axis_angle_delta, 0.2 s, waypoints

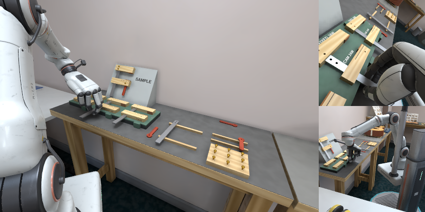R 175 484 34, 4 2 -100, 69 -73 2, 14, tips 21 48 176, 34 83 178, 9 83 177, -14 61 79, -31 60 72. Base. Camera 216 -267 392, 35 84 -42, 93 -36 6

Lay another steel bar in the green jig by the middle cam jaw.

position: 0.1 0.0 0.2; gripper: 0.0; thumb: 0.4 3.2 -1.2; index: -0.3 -1.8 -0.7; middle: -0.1 -1.5 -0.7; ring: 0.0 0.0 0.0; little: 0.1 0.0 0.0
base: 0.0 0.0 0.0
